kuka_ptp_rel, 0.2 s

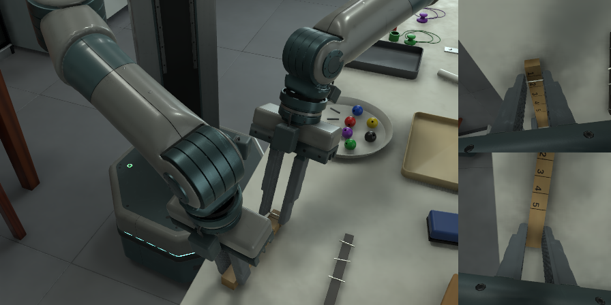R joints 81 4 -92 30 -80 84 -106, 776 -79 23, -14 17 -97, 76 65 0, 21. L joints 85 22 -101 89 -102 58 -158, 694 16 34, 23 -26 -94, 76 65 0, 24. Torso joints 632. Camera 1182 -196 619, -73 20 -65, 28 96 -1

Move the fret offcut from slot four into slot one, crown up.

R: GRIP(11.7)
L: PTP_REL {A1 -0.25, A2 -0.18, A3 -0.06, A4 -0.36, A5 -0.12, A6 -0.19, A7 -0.14}
L: GRIP(18.2)
